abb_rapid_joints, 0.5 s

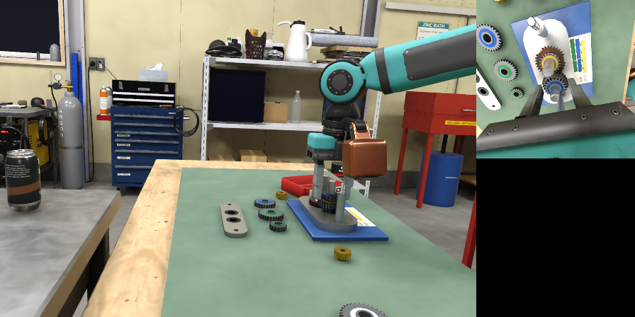R joints 53 5 102 0 72 -123, 447 -505 883, 0 0 -100, -94 33 0, 50. Camera 951 54 1098, -44 -87 -21, -90 44 5
MoveAbsJ [52.6,4.9,102.4,0.1,72.5,-123.3], vmax, fine, tool0;
g_MoveTo 49.7;

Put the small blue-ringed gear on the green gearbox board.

MoveAbsJ [52.6,4.9,101.9,0.1,73.1,-123.2], vmax, fine, tool0;
g_MoveTo 24.4;
